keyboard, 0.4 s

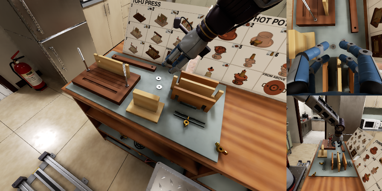R 105 283 385, -45 86 24, 46 0 89, 22, tips 18 -19 146, 18 19 147, -18 20 147, -18 -20 146. Base. Camera 434, 0 78 63, 100 0 0

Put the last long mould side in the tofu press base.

> d83 f3 s31 l1 x1
